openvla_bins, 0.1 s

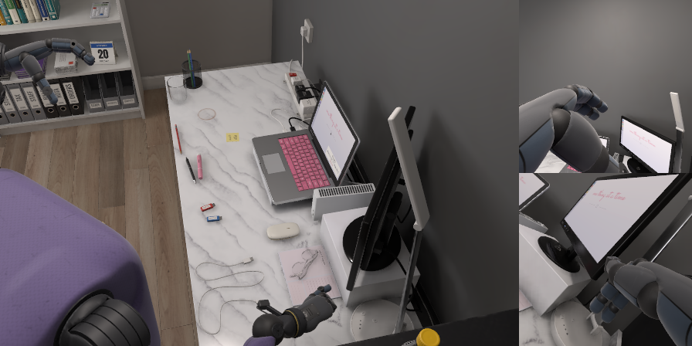R 162 341 1203, 44 42 80, 76 -65 -8, 0, tips 45 85 67, 26 41 107, 7 41 107. L -360 -181 927, 75 62 23, -58 78 -23, 83, tips 17 11 104, 26 -92 107, 7 -92 107. Camera 1286, 0 -69 -73

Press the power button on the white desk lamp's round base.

128 134 133 128 128 128 0 128 128 128 128 128 128 128 128 128 128 134 134 128 128 128 255 128 128 128 128 128 128 128 128 128
